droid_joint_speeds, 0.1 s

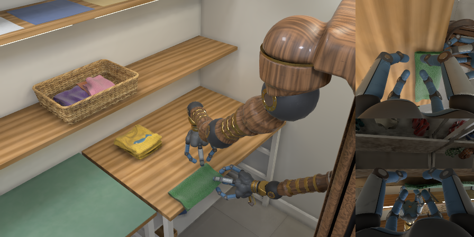R joints 11 -22 -17 73 -5 20 -47, 519 -110 -3, 94 14 -31, 11 73 67, 64, tips 0 -42 179, 42 0 179, 0 42 179, -42 0 179. L joints -21 40 -24 38 21 -82 81, 650 -114 57, -14 0 -99, -69 -71 10, 48, tips 0 34 179, 34 0 179, 0 -34 179, -34 0 179. Torso joints 581. Base. Camera -221 910 1196, 59 -59 -55, -72 -70 -3

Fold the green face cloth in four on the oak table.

[0.01, 0.03, -0.01, -0.02, 0.01, -0.01, 0.00, 0.67, 0.000, 0.000, 0.000, 0.000, 0.000, 0.000, 0.000, 0.000, 0.000, 0.000, 0.000, 0.000, 0.00, 0.00, 0.00, 0.00, 0.00, 0.00, 0.00, 0.76, 0.000, 0.000, 0.000, 0.000, 0.000, 0.000, 0.000, 0.000, 0.000, 0.000, 0.000, 0.000, 0.000, 0.000, 0.000, 0.00]
